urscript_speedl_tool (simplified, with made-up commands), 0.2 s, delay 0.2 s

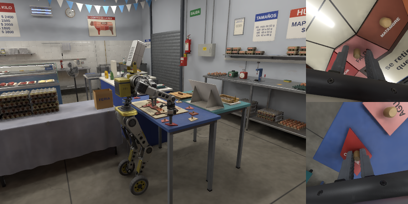R 136 606 1486, 0 100 0, 21 0 98, 13. L -3 594 1961, 0 100 0, -59 0 -81, 34. Base. Camera 629, -1 27 96, 100 2 0

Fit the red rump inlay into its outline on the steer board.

right: speedl(in_tool([0.000, -0.001, -0.069, 0.00, 0.00, 0.00]), a=5)
right: rq_move(254)
left: speedl(in_tool([-0.001, 0.000, -0.061, 0.00, 0.00, 0.00]), a=5)
left: rq_move(175)
set_base([0.000, 0.000, 0.00])
